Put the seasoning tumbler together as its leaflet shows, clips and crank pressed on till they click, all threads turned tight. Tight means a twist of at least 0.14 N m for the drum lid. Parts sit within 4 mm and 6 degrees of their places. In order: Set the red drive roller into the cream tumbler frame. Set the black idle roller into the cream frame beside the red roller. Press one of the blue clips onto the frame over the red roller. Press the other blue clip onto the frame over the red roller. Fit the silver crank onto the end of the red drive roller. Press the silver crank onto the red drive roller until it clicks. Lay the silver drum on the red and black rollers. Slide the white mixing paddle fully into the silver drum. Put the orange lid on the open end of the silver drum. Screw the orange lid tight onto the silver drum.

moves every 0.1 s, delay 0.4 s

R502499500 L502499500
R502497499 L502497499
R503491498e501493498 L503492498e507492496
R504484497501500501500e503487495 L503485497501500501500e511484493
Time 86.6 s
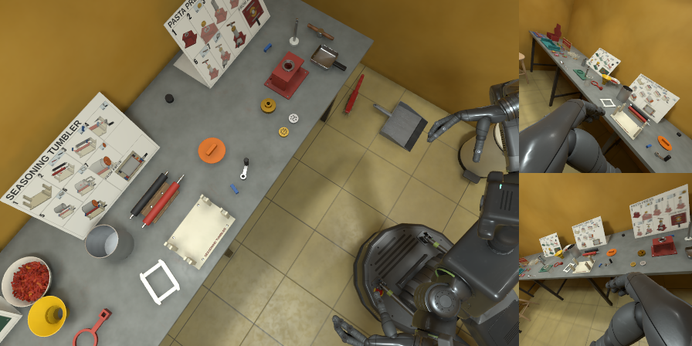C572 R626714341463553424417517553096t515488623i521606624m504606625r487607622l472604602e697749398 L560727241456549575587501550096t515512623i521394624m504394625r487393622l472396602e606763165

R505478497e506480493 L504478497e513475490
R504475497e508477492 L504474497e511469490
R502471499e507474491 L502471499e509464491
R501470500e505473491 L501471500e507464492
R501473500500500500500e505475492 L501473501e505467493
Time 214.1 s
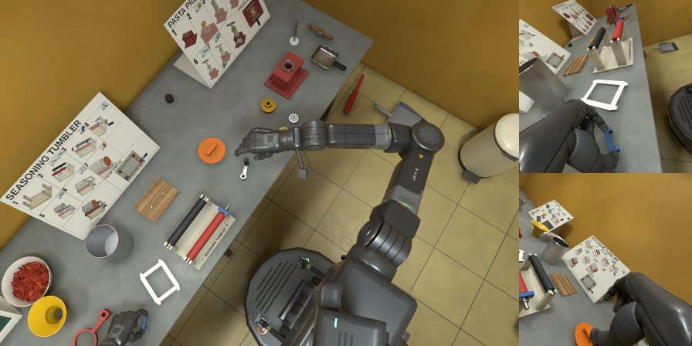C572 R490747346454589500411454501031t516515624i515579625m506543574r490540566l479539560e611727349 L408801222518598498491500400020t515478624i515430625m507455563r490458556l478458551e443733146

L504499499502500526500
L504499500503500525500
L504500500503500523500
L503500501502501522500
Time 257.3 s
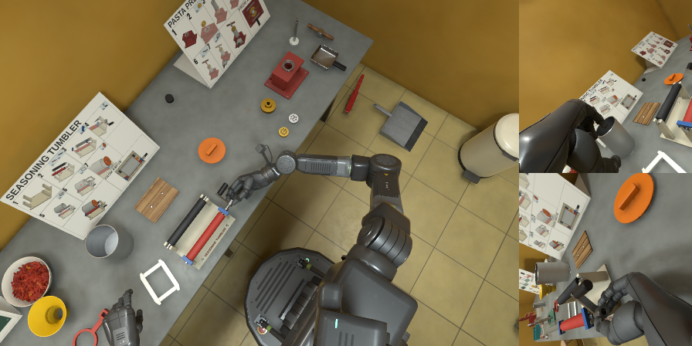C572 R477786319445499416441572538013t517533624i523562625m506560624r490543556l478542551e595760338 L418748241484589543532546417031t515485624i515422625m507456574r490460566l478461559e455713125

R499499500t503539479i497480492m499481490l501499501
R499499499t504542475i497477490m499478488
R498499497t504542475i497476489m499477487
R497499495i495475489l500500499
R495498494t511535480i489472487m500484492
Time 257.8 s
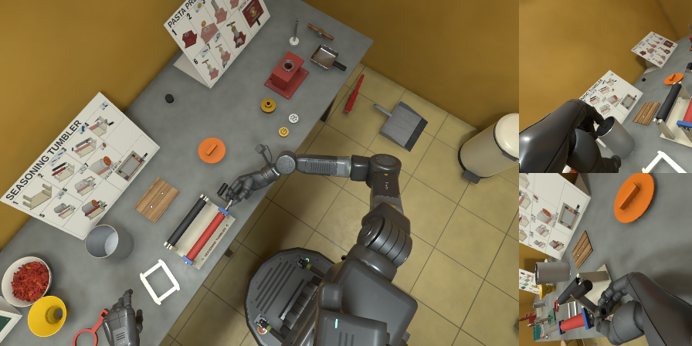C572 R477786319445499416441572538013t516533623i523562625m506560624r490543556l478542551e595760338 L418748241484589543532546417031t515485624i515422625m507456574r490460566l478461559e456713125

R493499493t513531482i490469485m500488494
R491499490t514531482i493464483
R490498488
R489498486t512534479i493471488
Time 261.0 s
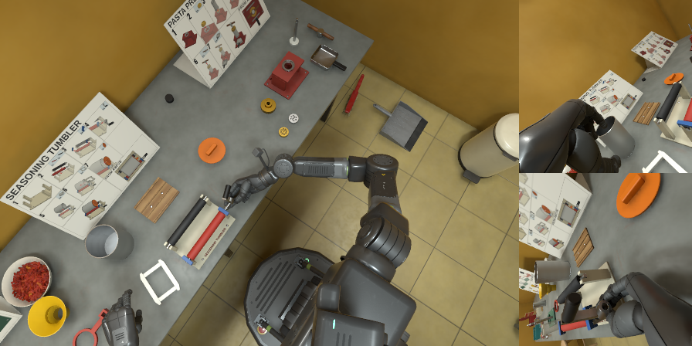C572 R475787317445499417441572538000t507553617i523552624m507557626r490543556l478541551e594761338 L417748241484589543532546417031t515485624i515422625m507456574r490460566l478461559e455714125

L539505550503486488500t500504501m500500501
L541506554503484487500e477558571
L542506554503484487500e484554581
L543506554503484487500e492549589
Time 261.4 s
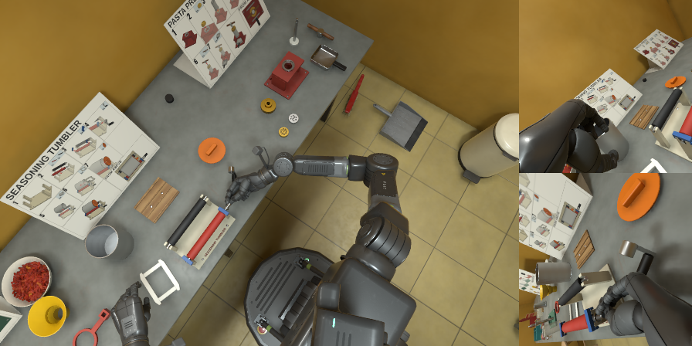C572 R474786318445499417441572538000t508554617i523548622m507558627r490543556l478541551e594760338 L423749249487589543541544420018t515477623i516431625m506456573r490460565l479461559e451721131

L543507554503484487500e502544591
L543507554502484487500e511537592
L543507554502485487500e519529588
L543507553503485487500e527522582
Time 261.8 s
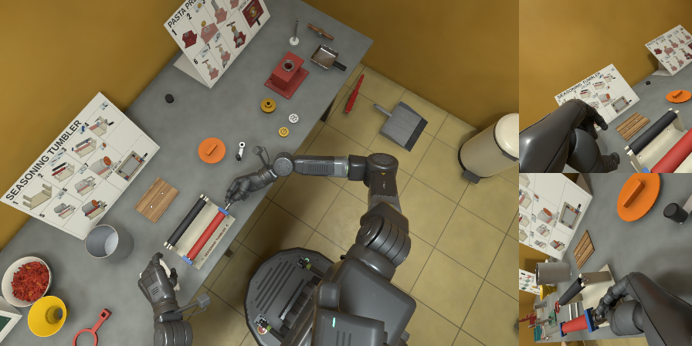C572 R474786318445499417441572538000t508554617i522548623m507558627r490543556l478541551e594760338 L435752267493589545560540430025t515481624i515425625m506456574r490460566l479461560e442742156

L542507552503485487500e532516575
Rm497471482 L538506546503487489500e533511564
L533505539502489490500e531506552
Ri496483490 L523503528502492493500
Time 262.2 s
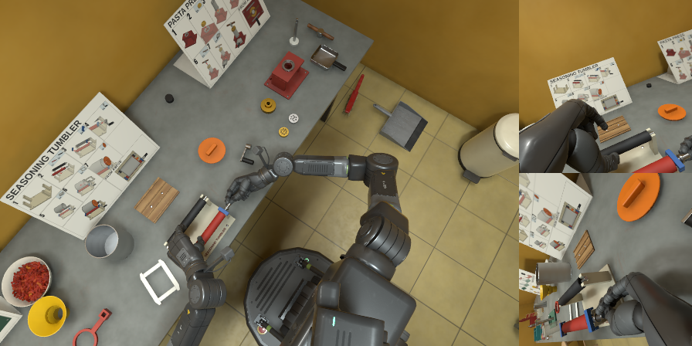C572 R474786318445499417441572538000t508554617i522548623m507558627r490543556l478541551e594760338 L453755291500588548581528449025t515481624i515425625m506456574r490460566l479461560e444757191

L515501518501494495500
L508500508
hold
hold
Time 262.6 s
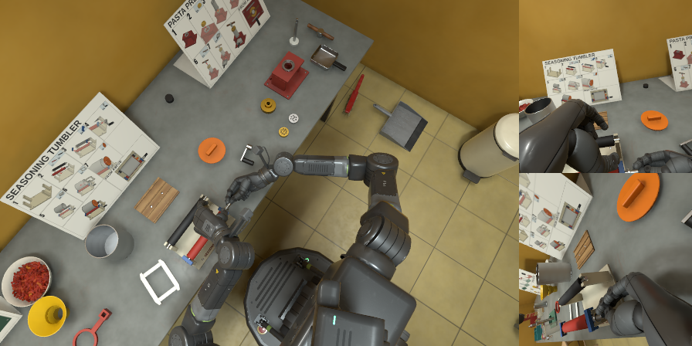C572 R474786318445498417441572538000t508554617i522548623m507558627r490543556l478541551e594760338 L467758310505585552593516466025t515481624i515425625m506456574r490460566l479461560e456762217

hold
hold
hold
L501498497
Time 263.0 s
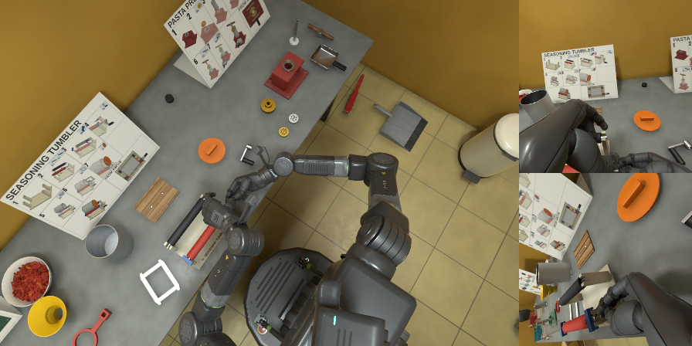C572 R474786318445498417441571538000t508555617i522547623m507558627r490543556l478541551e594760338 L471758316506585553595512471025t515481624i515425625m506456574r490460566l479461560e460762223

hold
L501498497
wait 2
R504500498 L497498493500501501500
R504500500 L491496486500503503500
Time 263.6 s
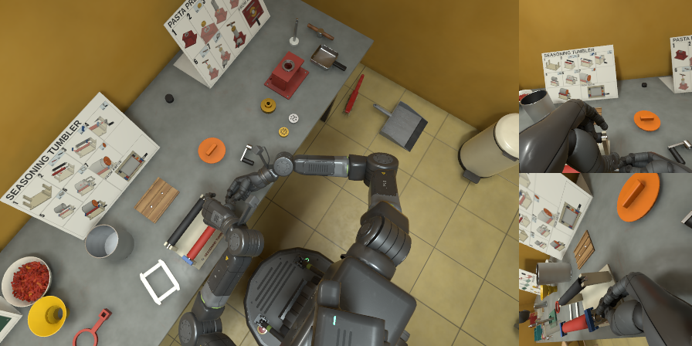C572 R474786318445498417441571538000t508555617i522547623m507558627r490543556l478541551e594760338 L471758315506585553595512471025t515481624i515425625m506456574r490460566l479461560e460762223

R505499503 L483495475499507506500
R507498507501500499500 L476493466498509508500e473495461
R507494513503503498500t513528480i499496498 L467493456498512510500e466491445
R507489518506506496500 L461491449498514512500e465486432
R509481522511509494500 L458491445497515513500e468482422
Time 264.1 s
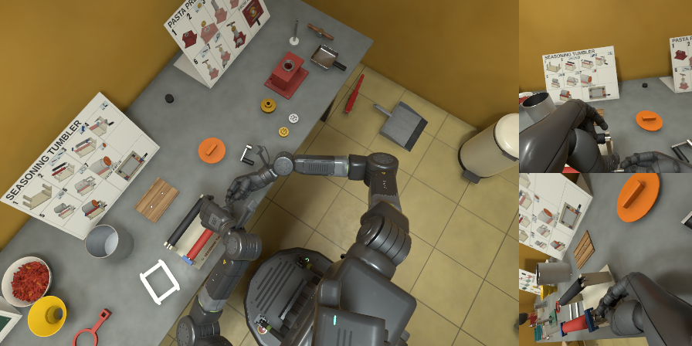C572 R475786319445498417441571538000t508555617i521541619m507558627r490543556l478541551e594760338 L469757312505585552594514468025t515481624i515425625m506456574r490460566l479461560e459762221

R511474522514512492500 L460490445497515513500e475476418
R512472521515513491500t512526482i499497498m497472483r500500499l500501499 L460491445497515513500e483470413
R510473518514513491500t511520487i500501500m498477487r500501498 L460491444497516514500e492463409
R506478513511510493500t510513492i501504502m498481490r500501498l500501498 L459491444497516514500e501455408
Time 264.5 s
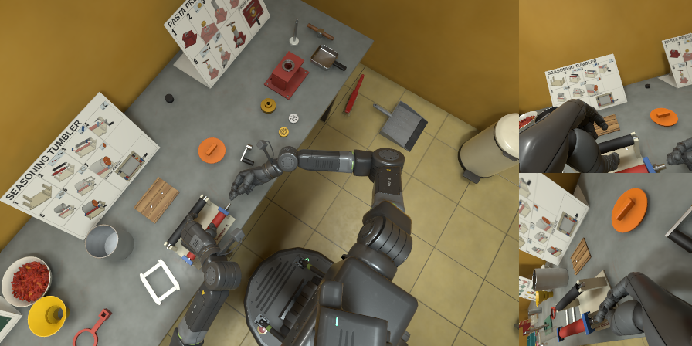C572 R477784324441505419446571544000t508554617i520536617m506558627r490543556l478541551e596756340 L457755295501587549584526453025t515481624i515425625m506456574r490460566l479461560e447760201

R503485509507508495500t509506496i502507503m498485493r500501498 L458491444498515513500e511448412
R501492505504504498500t508498500i503509504m498489496r500501498l500501498 L459491445498515513500e519441419
Rt507490503i503512505m498494498r500501498 L460492446498515513500
Rt506490503i503510504m499495499r500500501l501499502 L464492452498514512500
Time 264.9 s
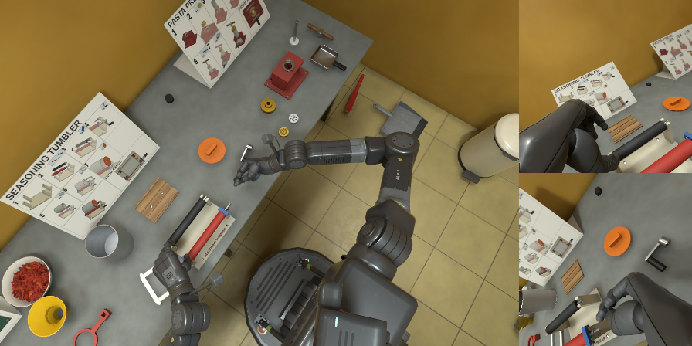C572 R481775333431527433462566565000t508554618i520538618m507558627r490544555l478542550e602742347 L441752273494589545567537435025t515481624i515425625m506456574r490460566l479461560e441748168

Rm499497499r500499504l501498504 L469492459498511510500
Ri501504502r500498505l501498505 L477493471499508507500
Rt502492502i500500501m500499500r500497511l501497510 L484495481499505505500
Rt500494502m500499500 L492498491
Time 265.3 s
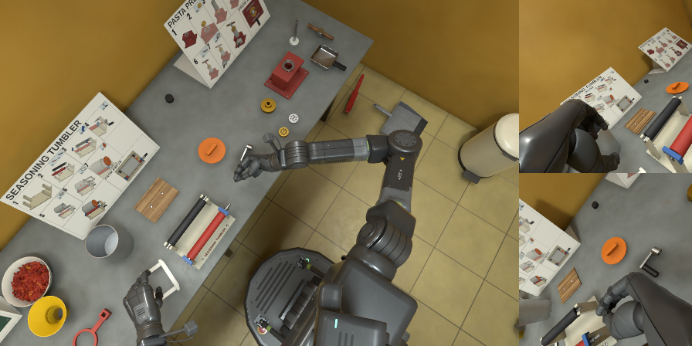C572 R481772335428532438467563571000t512548619i522547622m507555627r490544553l477543548e603739348 L426749252487589543545544422025t515481624i515425625m506456574r490460566l479461560e448727136

Ri500498501m500499500 L497499497500501501500
Rt500498502m500499500
hold
Rt500501501
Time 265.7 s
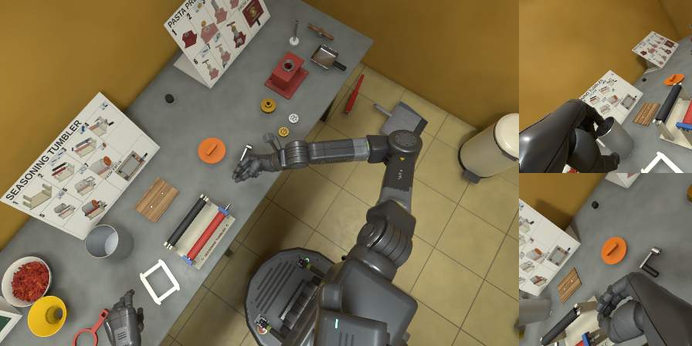C572 R481772335428532438467563570000t516539622i524552625m506553627r490541563l479539557e603740348 L418747241483589543533546418025t515481624i515425625m506456574r490460566l479461560e455714125

Rt500503500m500499499
Rt500504501
Rt500504501m500499499 L500501502
Rt500504501
Rt500506498i499497499m500497499 L500501501
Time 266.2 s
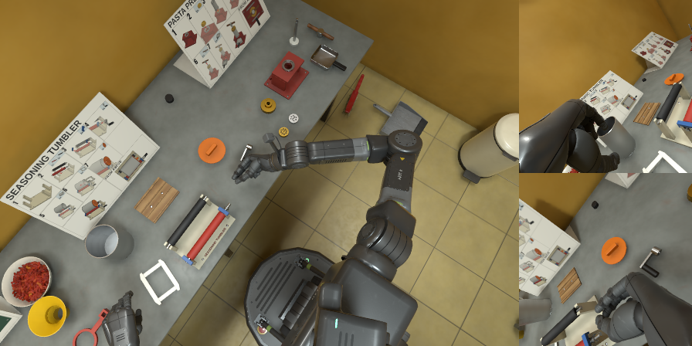C572 R481772335428532438467563570000t515536624i524551626m506552627r490540566l479539560e603740348 L418747240483589543532547418025t515481624i515425625m506456574r490460566l479461560e456713125

Rt502523489i497489495m499489494r500500498l500501498
Rt504532482i495484492m498484490r500500497l501500497
Rt504528485i495486493m499486491r500500497l501501497
Rt503520490i496489495m500492495r500500498
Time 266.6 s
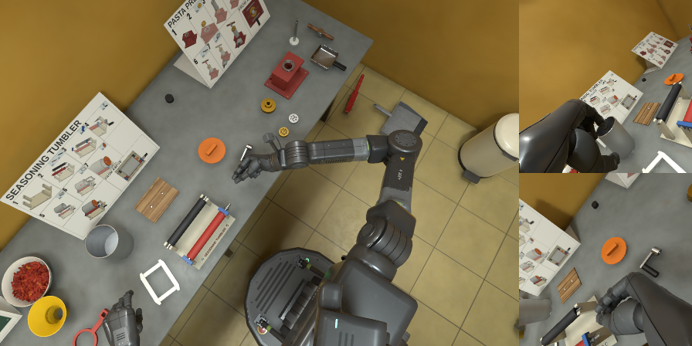C572 R481772335428532438467563570000t515540625i524551626m506551625r490540566l479539560e603740348 L418748241483589543532546417025t515481624i515425625m506456574r490460566l479461560e456713125

Rt501511495i497501500m499492493
Rt500486503i498525505m497488479r500500501
Rt498462505i495545502m496489465r500500502l501500501
Rt497443502i495544499m497494456l500500502
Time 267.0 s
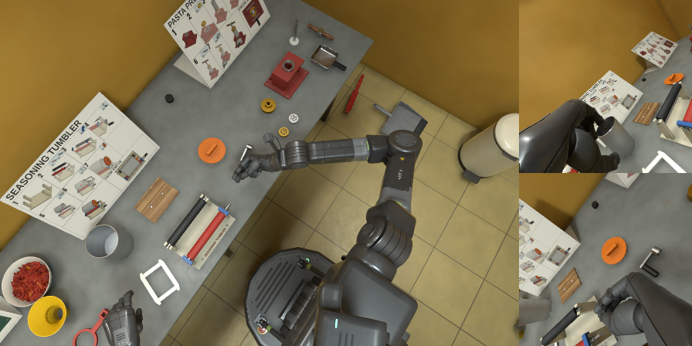C572 R481772335428532438467563570000t516548622i526547624m506548624r490540563l479540557e603740348 L418748241483589543532546417025t515481624i515425625m506456574r490460566l479461560e456713125

Rt499456498i495531496m501506475r500500502l500499503
Rt500474496i495516496m501505489r500500502
Rt501489497i496507497m501501496
Ri497503499m501501496
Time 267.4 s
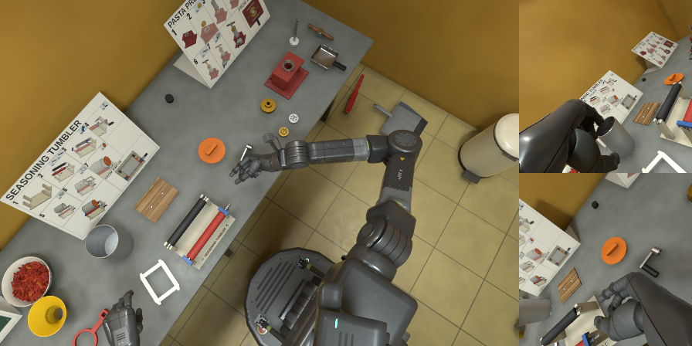C572 R481772335428532438467563570021t516524627i523582629m504537595r490540564l479540557e603740348 L418748241483589543532546417025t515481624i515425625m506456574r490460566l479461560e456713125

hold
R501500501t499506502i498496501m501500498
R502501504502502498500t499512502i499489501
R505503509506505496500t499515501i499487501
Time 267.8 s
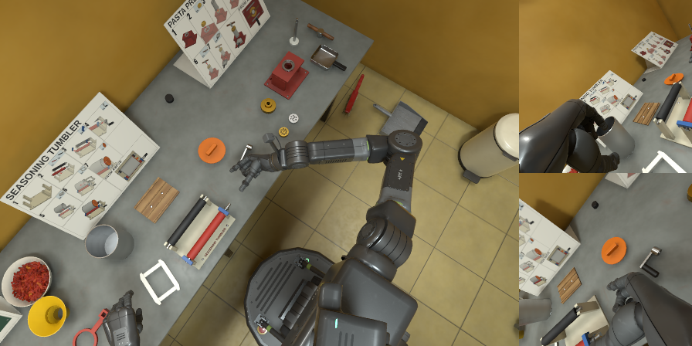C572 R481772335428532438467563570071t515488623i517604624m505543577r490540566l479539559e603740348 L418748241483589543532546417025t515481624i515425625m506456574r490460566l479461560e456713125

R509506516510509494500t500512500i500489500
R513509523513512492500t500510500i500489500
R516512529516515489500t500512500i500488500
R517513533519517488500t500513500i500489500
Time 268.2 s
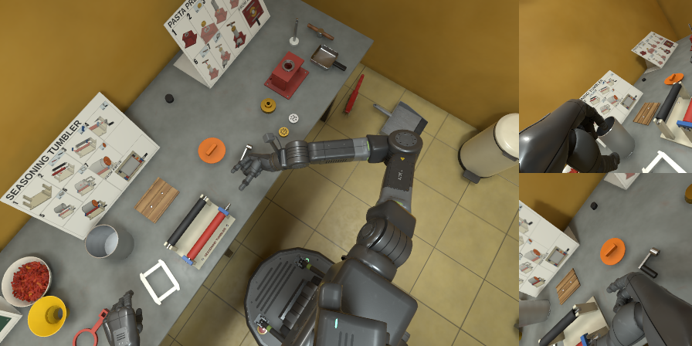C572 R482773336428534440469562572059t515496625i515596626m506544574r490540566l479539559e603739348 L418748241483589543532546417025t515481624i515425625m506456574r490460566l479461560e456713125

R518514534521519487500t500511500i500489500
R518514535521519487500t500508500i500495500
R518515535521519487500t500502500i500496500
R517515534520518487500t500502500
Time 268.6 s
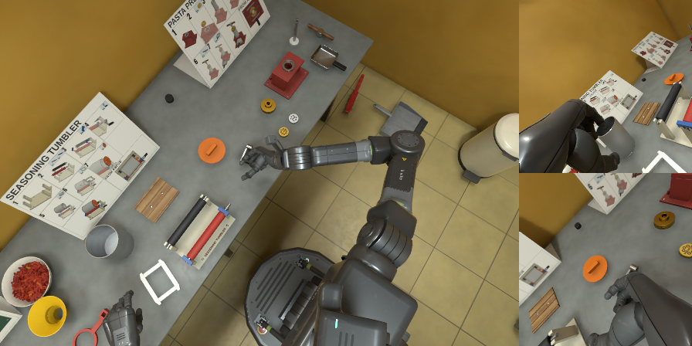C572 R487777346424552460489550586036t515511625i515581626m506544574r490540566l479539559e604739348 L418748241483589543532546417025t515481624i515425625m506456574r490460566l479461560e456713125

R515514529518517488500t501503499i501493499e484519496
R512511524515514490500t501500500i500499500e484515497
R508508517511510493500t500501500
R505506511507506495500
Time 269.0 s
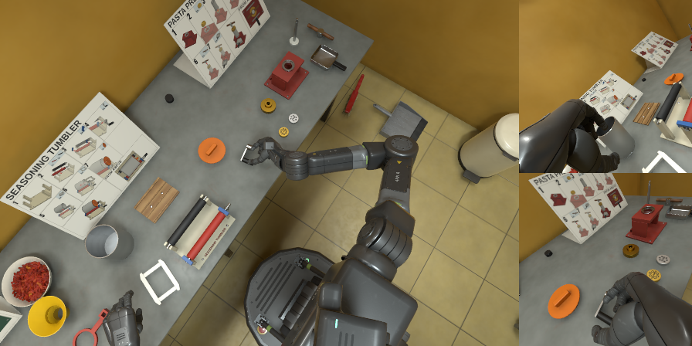C572 R493783359428568492514527595024t515520625i515574626m506544574r490540566l479539559e602744346 L418748241483589543532546417025t515481624i515425625m506456574r490460566l479461560e456713125

hold
R501501502501501499500
R500499500
hold
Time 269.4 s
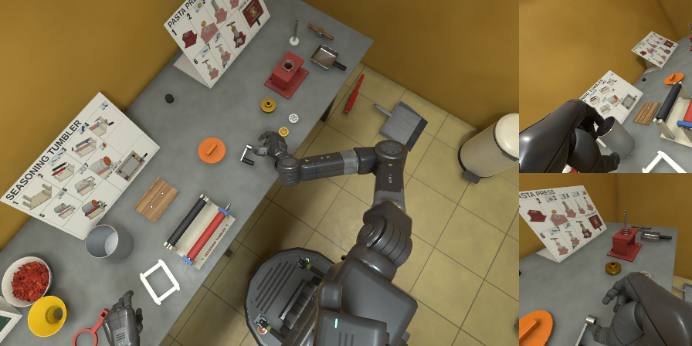C572 R498788371439576521535502594021t515521624i515572626m506544574r490540566l479539559e597750345 L418748241483589543532546417025t515481624i515425625m506456574r490460566l479461560e456713125

hold
R498503501
R496508502500501500500
R492515503
R489521504
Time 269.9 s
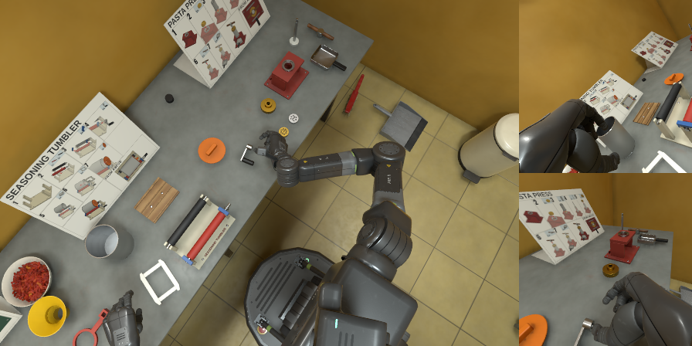C572 R499788371440577524537500593021t515522624i515572626m506544574r490540566l479539559e596751344 L418748241483589543532546417025t515481624i515425625m506456574r490460566l479461560e456713125

R487525504500501500500
R488526504
R490522504e488510495
R493517503e492506497
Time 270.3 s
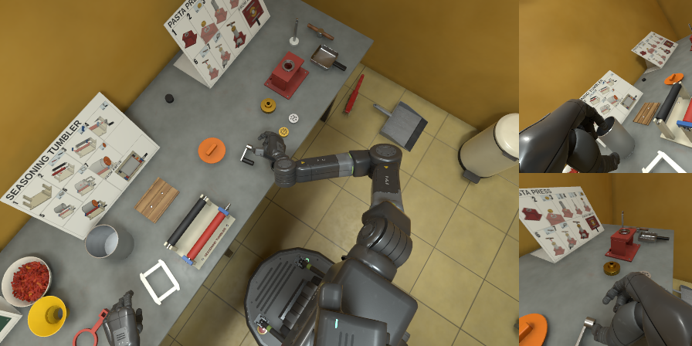C572 R496792372441577524538500593021t515522624i515572626m506544574r490540566l479539559e594754343 L418748241483589543532546417025t515481624i515425625m506456574r490460566l479461560e456713125

R496511502e495504499
R499507501
R500503501
hold
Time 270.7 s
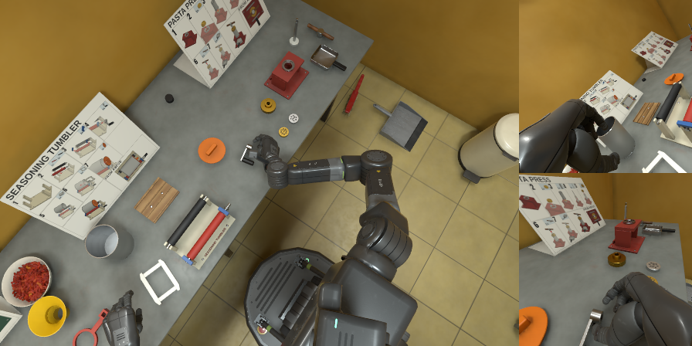C572 R492801374441577525539500592021t515522624i515572626m506544574r490540566l479539559e589759340 L418748241483589543532546417025t515481624i515425625m506456574r490460566l479461560e456713125

R500500500
hold
hold
Rt500504500i500495500
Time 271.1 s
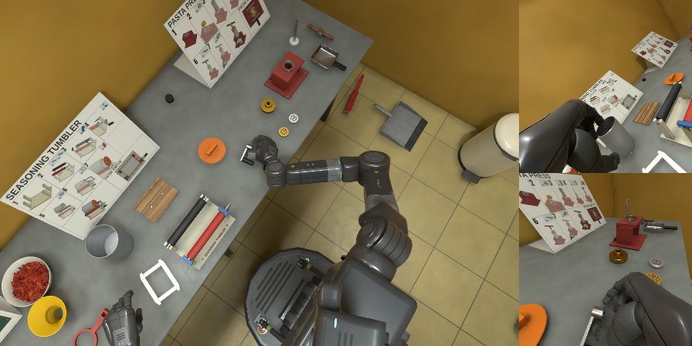C572 R491804374441577525539500592021t515522624i515572626m506544574r490540566l479539559e588760340 L418748241483589543532546417025t515481624i515425625m506456574r490460566l479461560e456714125

Rt500509500i500490500
Rt500502500i500497500
Rt501510498i501490497m500500499r500500499l500500499
Rt502520494i503481493m500500497r500500497l500500497
Rt503529489i505473489
Rt502526490i504475490m500500497r500500497l501500497
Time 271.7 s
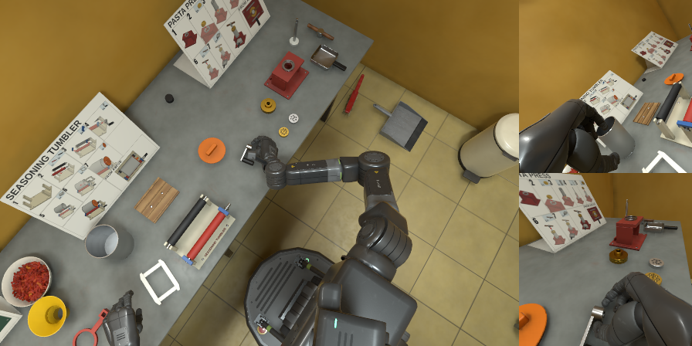C572 R491804374441577525539500592012t515527624i515566626m506544574r490540566l479539559e588760340 L418748241483589543532546417025t515481624i515425625m506456574r490460566l479461560e456714125

Rm500500497r500500497
Rm500500497r500500497l501501498
Rt501524491m500500497r500500497l500500498
hold
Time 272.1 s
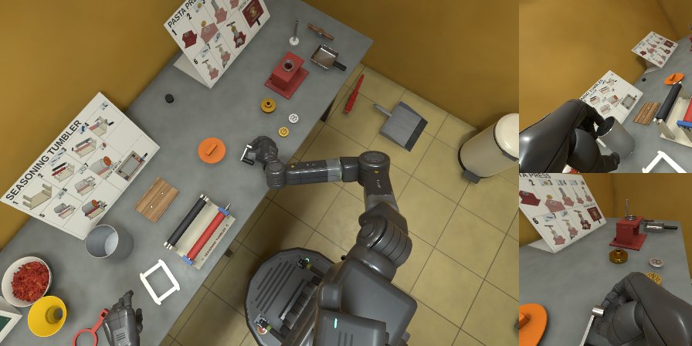C572 R491804374441577525538500592006t516531623i515562624m506544571r490540563l479539557e588760340 L418748241483589543532546418025t515481624i515425625m506456574r490460566l479461560e456714125

Rm500500497r500501497l500500498
hold
Rt502524491m500500497l500501498
R500499500t503525490i500475489m500501498r499501498
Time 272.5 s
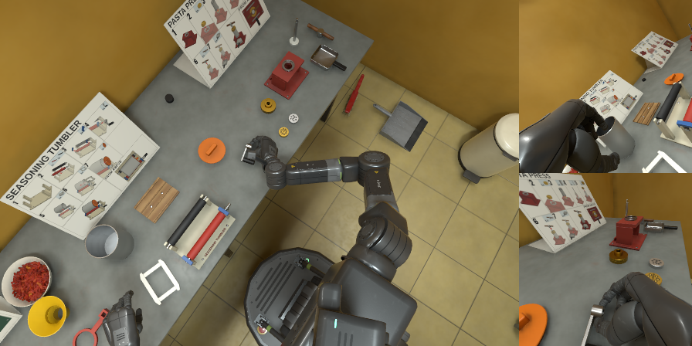C572 R491804374441577525539500592006t516532624i520562625m506544567r490540560l479539554e588760340 L418748241483589543532546418025t515481624i515425625m506456574r490460566l479461560e456714125

R500497500
R500493500t503524491m500501499r499501499l500501499
R500485500t503517495i499484494r500502499
R500478501t504511497i498490496
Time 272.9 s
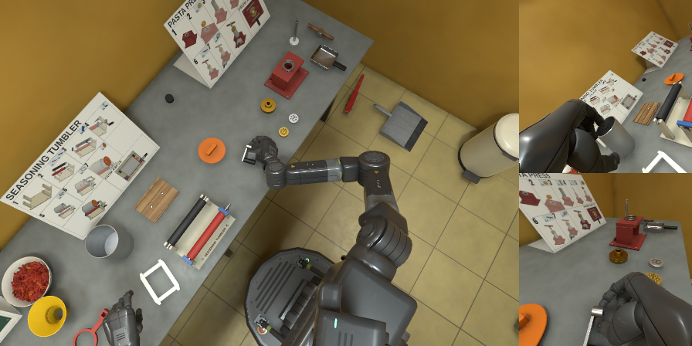C572 R491804374441577525539500592006t516532623i520561625m506544564r490541557l479540552e588760340 L418748241483589543532546418025t515481624i515425625m506456574r490460566l479461560e456714125

R500473501t506511497i498490497l500501500
R500473501t505515496i500489497
R500478500t503517495i502486495
R500485500t501518494i503482493e500493505
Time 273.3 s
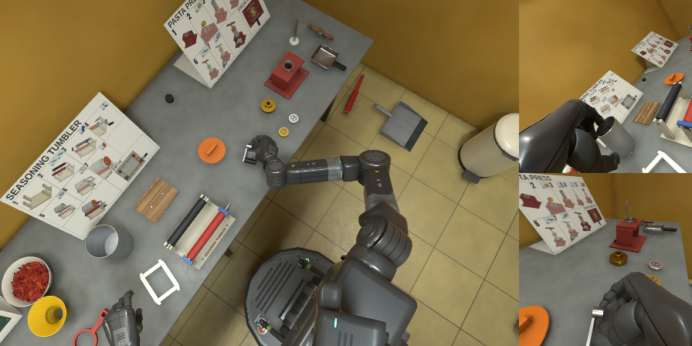C572 R491801374441577525539500592007t514531624i518561625m506545563r490543556l478541551e588760340 L418748241483589543532546417025t515481624i515425625m506456574r490460566l479461560e456714125

R500492500t502520492i504479491
Rt501523491i504477490
Rt502524490i505476489
hold
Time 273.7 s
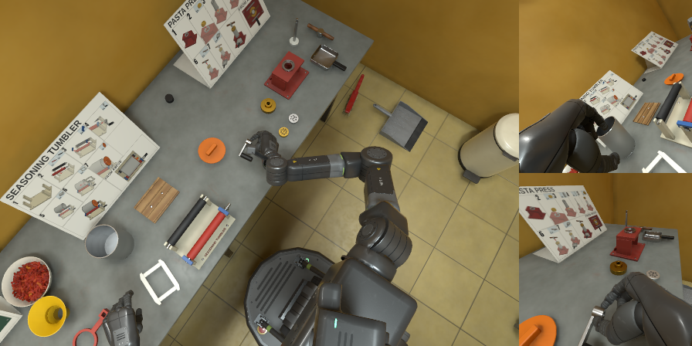C572 R491792374441577525539500592006t518533624i516561625m506545563r490543556l478542551e588757342 L418748241483589543532546417025t515481624i515425625m506456574r490460566l479461560e456714125

Rt503525490i505475489
Rt502525490
hold
hold
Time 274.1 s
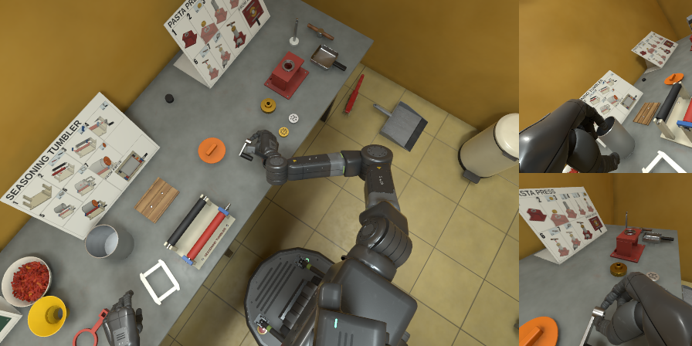C572 R491790374441577525538500592004t517533624i516560624m506545563r490543556l478542551e588756343 L418748241483589543532546417025t515481624i515425625m506456574r490460566l479461560e456713125

hold
R500499498500497500500
R499497495500494501500
R498494489500489501500
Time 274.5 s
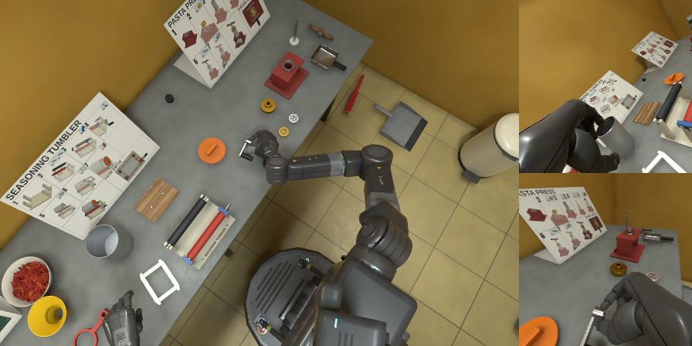C572 R491790374441577525539500592004t516533624i516560624m506545563r490543556l478542551e588756343 L418748241483589543532546417025t515481624i515425625m506456574r490460566l479461560e456713125

R497492484500484500500
R496490480500478500500
R495489477499474500500
R495488475499472501500
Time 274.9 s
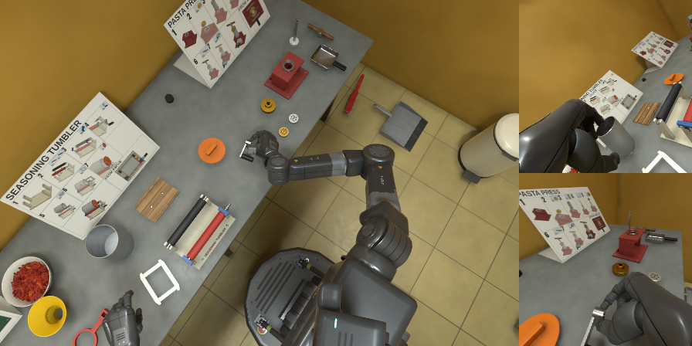C572 R491790373439576522534500594004t516533624i516559624m506545563r490543556l478542551e589755344 L418748241483589543532546417025t515481624i515425625m506456574r490460566l479461560e456713125

R494487474500472501500
R494489474500472501500e515471508
R493492473500472500500
R493494472499472500500
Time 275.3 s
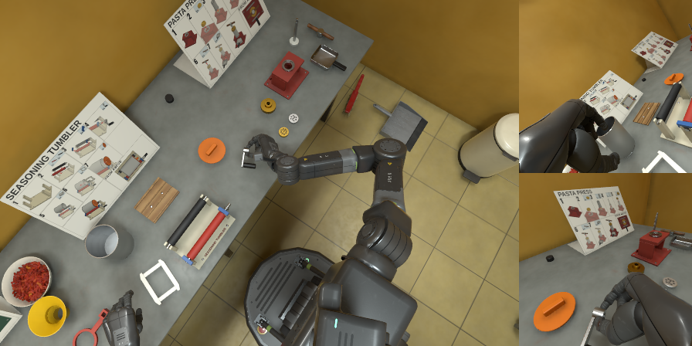C572 R489786364436576503505500600004t516533624i516559624m506545563r490543556l478542551e596749346 L418748241483589543532546417025t515481624i515425625m506456574r490460566l479461560e456713125

R492497470499471500500
R492499470499471501500
R492501470500471501500
R491501469500473501500
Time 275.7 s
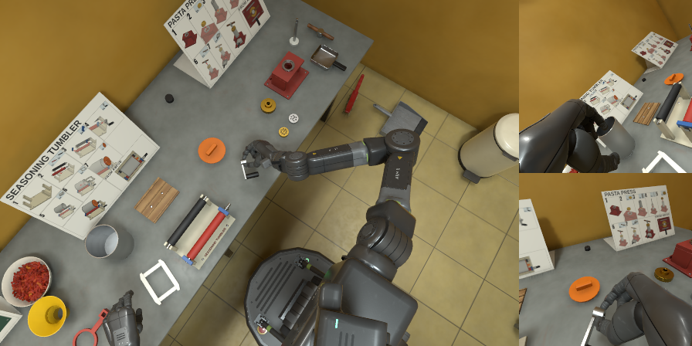C572 R487783352438576479468500595004t516533624i516559624m506545563r490543556l478542551e602739349 L418748241483589543532546418025t515481624i515425625m506456574r490460566l479461560e456713125

R490501470500475500500
R490502471500478500500
R489503474500483500500
R490504478499489500500
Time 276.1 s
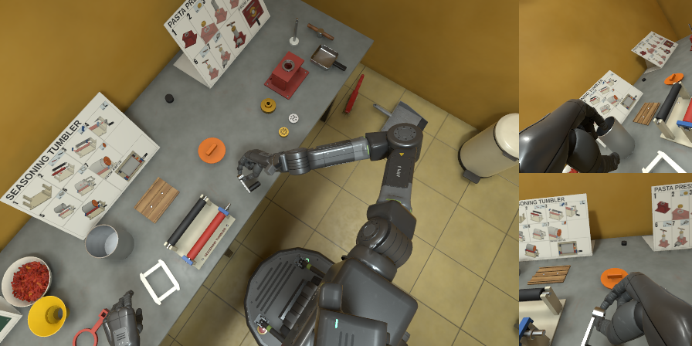C572 R485783340450576457435500576004t516533624i516559624m506545563r490543556l478542551e602734351 L418748241483589543532546417025t515481624i515425625m506456574r490460566l479461560e456713125

R491504483499494500500
R494503489500497500500
R496502493
R498501497
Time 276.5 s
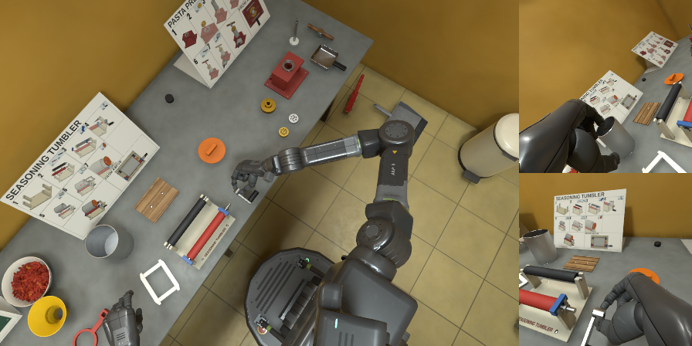C572 R481784328463576446417500556004t516533624i516559624m506545563r490543556l478542551e597734353 L418748241483589543532546417025t515481624i515425625m506456574r490460566l479461560e456713125

hold
hold
Rt502526489
hold
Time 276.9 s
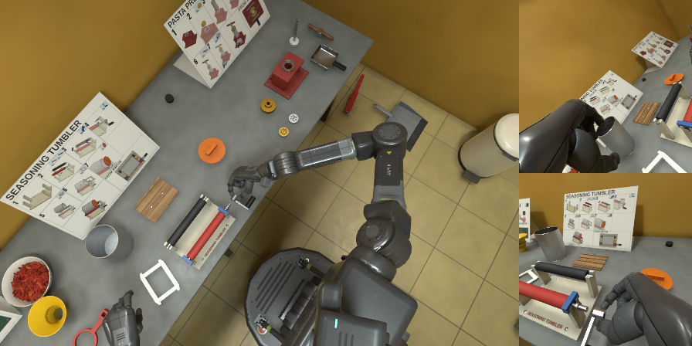C572 R479785324465575444415500553004t516533624i516559624m506545563r490543556l478542551e593737353 L418748241483589543532546417025t515481624i515425625m506456574r490460566l479461560e456713125

R500499499
R499498498500501500500
R498496496
R496495495499502500500
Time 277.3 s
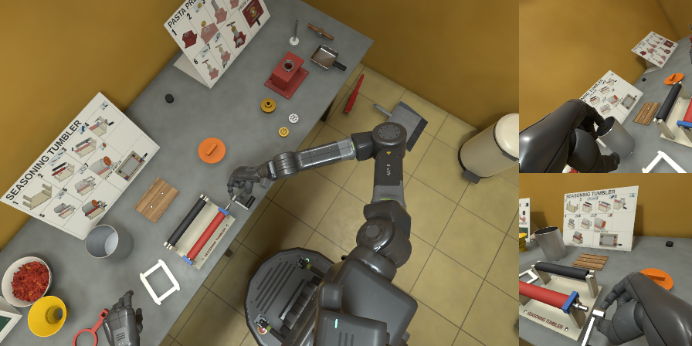C572 R479785324465575444415500553004t515533624i516559624m506545563r490543556l478542551e593737353 L418748241483589543532546417025t515481624i515425625m506456574r490460566l479461560e456713125

R496496494
R496498494
R497499495
R497499495
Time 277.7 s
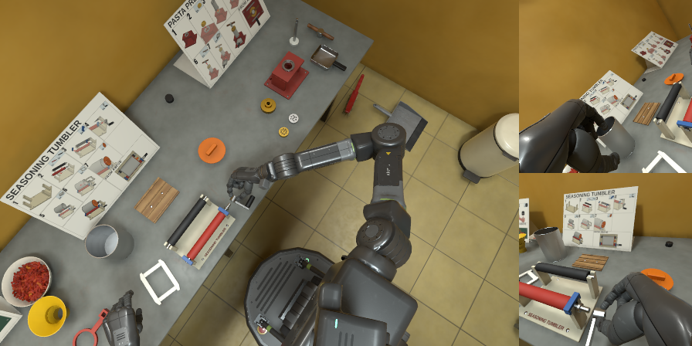C572 R478785323465575445416500554004t514533623i516559624m506545563r490543556l478542551e593737352 L418748241483589543532546417025t515481624i515425625m506456574r490460566l479461560e456713125

R497499496
R498500497t506525490
hold
R500499499
